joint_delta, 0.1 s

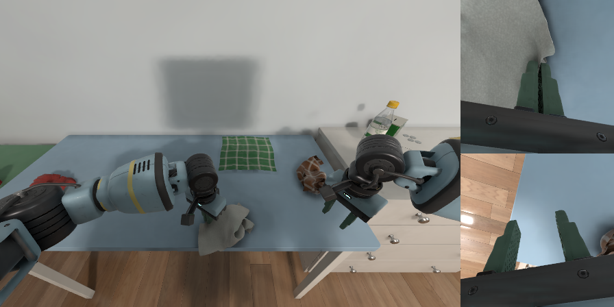R joints 104 60 -82 118 -96 91 -63, 440 -280 912, 0 0 -100, 86 51 0, 41. L joints 95 23 -84 96 71 -90 38, 481 69 829, 0 0 -100, 56 83 0, 2. Torso joints 421. Base. Head 0 40. Camera 192 0 1338, 77 0 -64, 0 -100 0

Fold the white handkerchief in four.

L521492516494522476494498
